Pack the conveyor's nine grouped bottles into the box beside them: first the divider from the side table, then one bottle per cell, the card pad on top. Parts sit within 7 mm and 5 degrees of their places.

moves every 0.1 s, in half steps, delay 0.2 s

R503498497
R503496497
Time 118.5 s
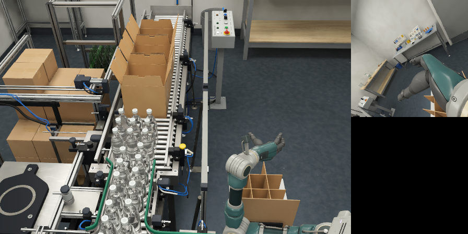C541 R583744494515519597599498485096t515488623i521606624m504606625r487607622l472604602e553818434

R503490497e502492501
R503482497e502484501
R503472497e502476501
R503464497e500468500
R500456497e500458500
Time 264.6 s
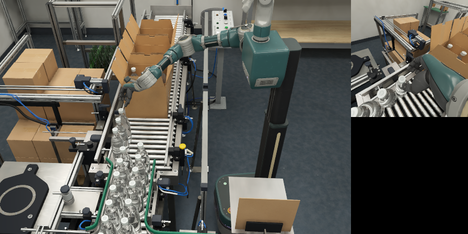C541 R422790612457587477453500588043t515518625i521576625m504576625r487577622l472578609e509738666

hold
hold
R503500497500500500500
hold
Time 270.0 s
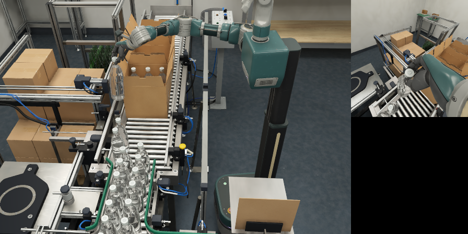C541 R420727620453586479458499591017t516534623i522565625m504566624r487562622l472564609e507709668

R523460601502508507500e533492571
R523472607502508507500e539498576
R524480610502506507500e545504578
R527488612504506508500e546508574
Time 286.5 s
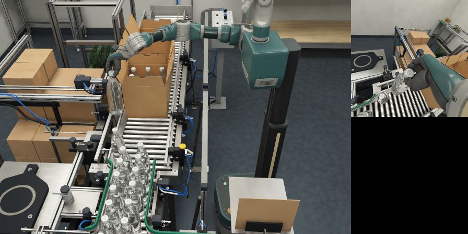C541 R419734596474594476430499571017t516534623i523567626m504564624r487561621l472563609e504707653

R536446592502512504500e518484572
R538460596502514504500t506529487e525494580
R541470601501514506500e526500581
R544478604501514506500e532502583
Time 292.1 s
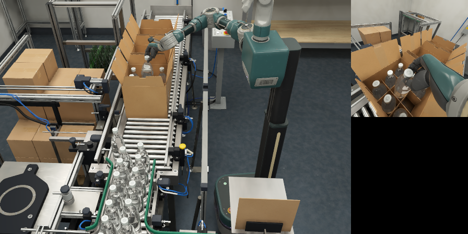C541 R452769688455589494466489593017t516533623i520566626m504563624r487561621l472563609e548724719

R491544505494500485500e483508489
R495550503495500488500e482510488
R502560501498500493500t505528488i500478491
R506564499
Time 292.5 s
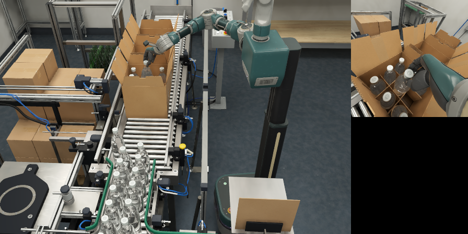C541 R449779689465593489464497593017t514533624i520566625m504564624r487561621l472563609e544725717

R510568498t506527488
R510560498500500500500
R508546496m500493497
R505530497
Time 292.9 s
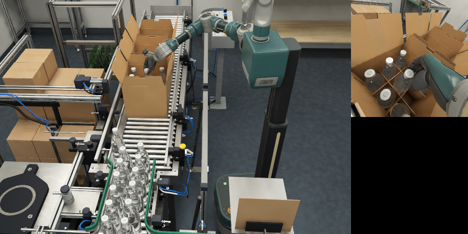C541 R449791689468594488464500593017t513532624i522565625m504564624r487561621l472563609e543729715

R505518497
R504512498t507528488
R501506498
R497502497
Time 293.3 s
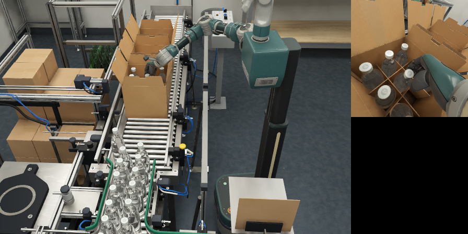C541 R450801689468594488464500593017t514533623i522565625m504564624r487561621l472563609e542733714

R493500499
R490504500498500499500t505522492i498483494m501495498
R496504499t501508498i499494499m500498500
Rt500499500i500501500m500501500r500501500l500501500
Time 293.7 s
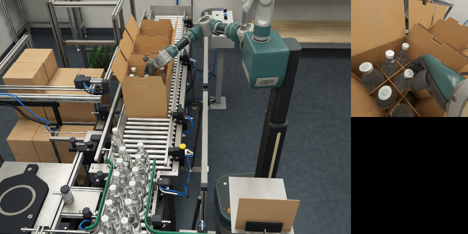C541 R449803689468594488464499593017t515533624i522565625m504563624r487561621l472563609e541733713

Rt500499500r500502500l500502500
Rt500498500i500501500m500502500r500503500l500503500
Rt500498500i500501500m500503500r500503500l500503500
Rt500493500i500505500m500507501r500507500l500507500
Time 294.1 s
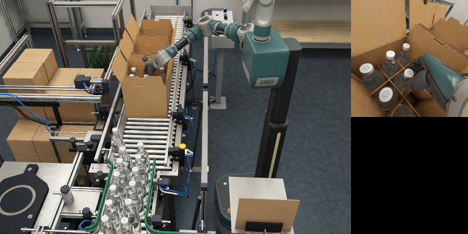C541 R448803689468594488464500593020t515531624i522567626m504564624r487562621l472563609e541734713

Rt500491501i500507500m500509501r500508500l500509500
Ri499505500m500506501
Ri499500499m500501500r500504500
Rt501499500i499498500
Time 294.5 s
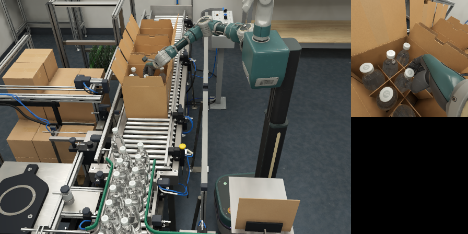C541 R448804689468594487464500593029t514527624i522571626m504570625r487568621l472569610e541734713

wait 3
R501498498
R501500498
hold
hold
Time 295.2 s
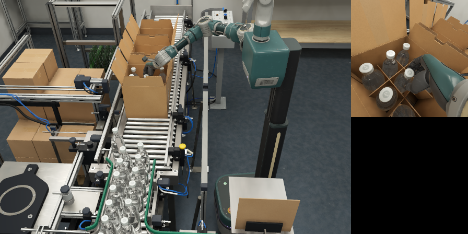C541 R448803689468594487464500593036t515521625i521572626m504573625r487573621l472575610e541734713

hold
R501480498
R501456498e502480507
R501426498e502466510
R503404497
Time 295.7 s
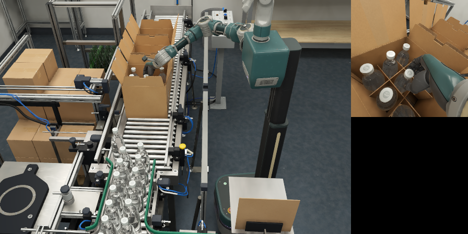C541 R447802689468594487464500593036t515521625i521572626m504573625r487573621l472575610e541734713

R501388496
R499384494i500501500l500501500
R493390476500494500500
R487402453500490500500t500498500i500502500m500501501r500501500l500502500
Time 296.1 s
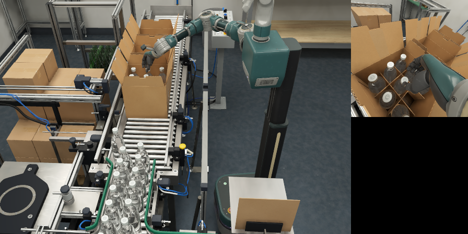C541 R448782689468594487464500593036t515521625i521572626m504573625r487573621l472575610e542727715

R481432422500482500500e465484476
R476462400500476500500t500498500m500502500r500502500l500502500e454488468
R473488388500474500500i500501500e449496461
R473498385500474500500t500498500i500502500m500502500r500502500
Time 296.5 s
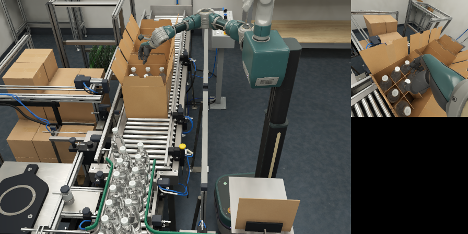C541 R445765678469594484456500590039t515520625i521574626m504574626r487574621l472577610e539722714

R473504385500474500500l500501500
R473508388500472500500
R473514388500472500500m500501500r500501500e452506445
R473516388499472502500
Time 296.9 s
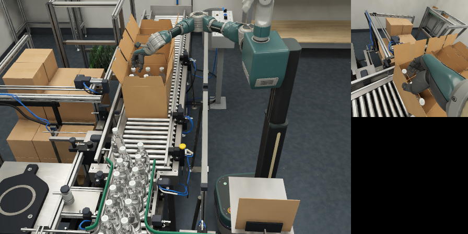C541 R439765655473594479440500580042t515518625i521576626m504575625r487576621l472578610e528722704

R473522388499472502500
R475528389500472500500
R474532390502472501500
R475534392500472503500e466516434
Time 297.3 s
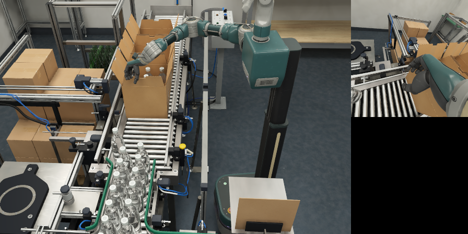C541 R433769633478594474425501566043t515518625i521576626m504576625r487577621l472578610e519724693

R475534392499470502500e467514429
R475532392499470502500e468514422
R474532390500472500500
R474534390499472502500
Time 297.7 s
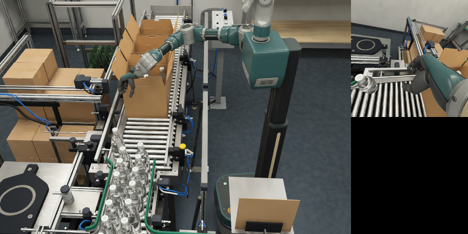C541 R427776611484594470413500550043t515518625i521576626m504576625r487577621l472578610e511728679

R475536392499472502500
R477538396499476502500
R478540404499482502500e490516399
R480544414500488503500
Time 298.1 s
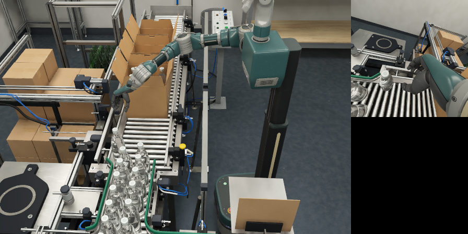C541 R421784588490594468405501532043t515518625i521576626m504576625r487577621l472578610e506732661

R485538433500494503500
R491530454
R497514479
hold
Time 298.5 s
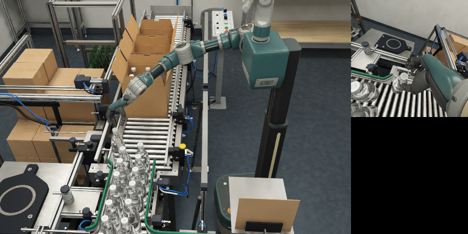C541 R417792572492594467403500524043t515518625i521576626m504576625r487577621l472578610e505735642

hold
hold
R503500500
R500508500
